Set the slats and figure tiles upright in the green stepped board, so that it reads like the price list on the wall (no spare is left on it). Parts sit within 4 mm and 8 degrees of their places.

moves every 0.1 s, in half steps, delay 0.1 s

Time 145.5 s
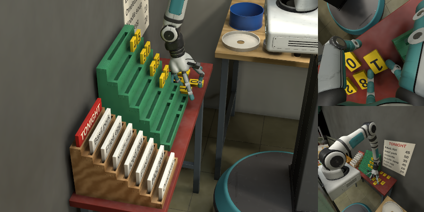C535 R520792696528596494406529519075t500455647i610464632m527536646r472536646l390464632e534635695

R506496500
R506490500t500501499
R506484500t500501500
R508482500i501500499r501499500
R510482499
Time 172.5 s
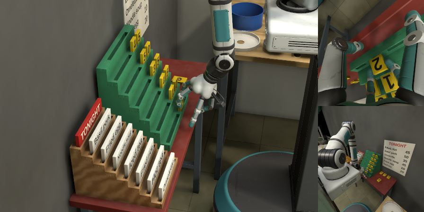C535 R520787656454588512415452523066t500461646i598469641m527532646r474533646l403468640e545630646

hold
hold
R511498501t500498500i501499499m498501500r502501500l498500499
R521498497t500491501i507497495m502507501r498506501l493498496
R530498494t500483501i512496491m506513501r493512501l490497493
R534496496t500483501i512496491m508513500r492513500l489496492
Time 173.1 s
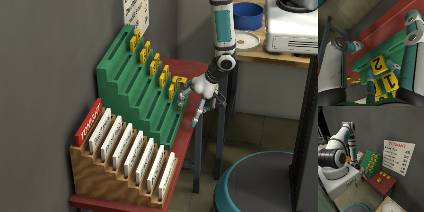C535 R522787655454588512415452523070t500458646i599468639m527534646r473535646l401468639e545630645

R537492496499502499500i509497493l490497492
R535486500494504497500i505498496
R529478520489510491500r499502500
R522470545482518486500
R508464566480522483500
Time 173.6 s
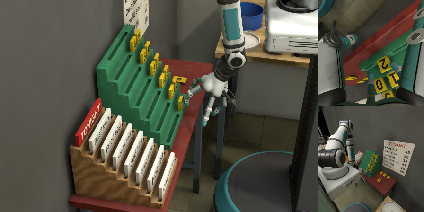C535 R531784656457590511415456528101t500442647i613463629m535547646r465547647l388464630e548627644

R499464579480524483500
R491466589482526486500
R488468594486526488500
R484470595488524489500
R481472595492524491500
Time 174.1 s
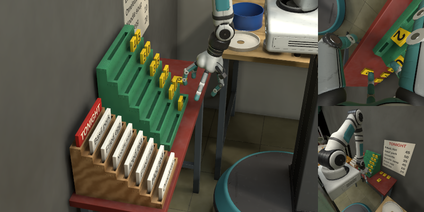C535 R530776677471596502419474553101t500442647i613463629m535547646r465547647l388464630e547614675

R481472595496526490500
R481470595498528489500
R476472592499530487500
R466478588499530487500
R450492575497532484500
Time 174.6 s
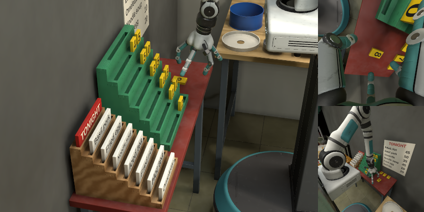C535 R525768702482598503433485573101t500442647i613463629m535547646r465548647l388464630e555607696

R436508569495532483500
R422526557498532483500
R410540541501532480500
R404548525507530481500
R406552515511528482500
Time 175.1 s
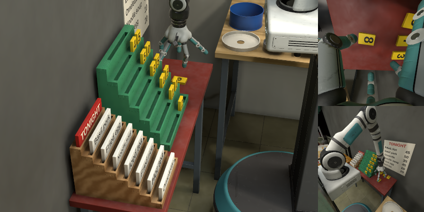C535 R507772719499600504456496590101t500442647i613463629m535547646r465548647l388464630e547617704

R426548508512524486500
R447542504512522489500
R467530503510514493500
R482518501507508496500
R494508500504504499500
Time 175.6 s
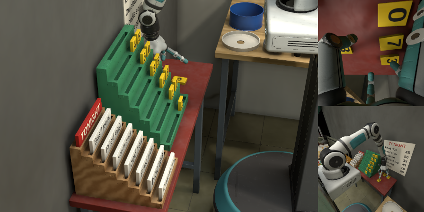C535 R489785721514598512476492597101t500442647i613463629m535547646r465548647l388464630e534637702

hold
R503498500500500500500
hold
hold
R501514501
R500526500
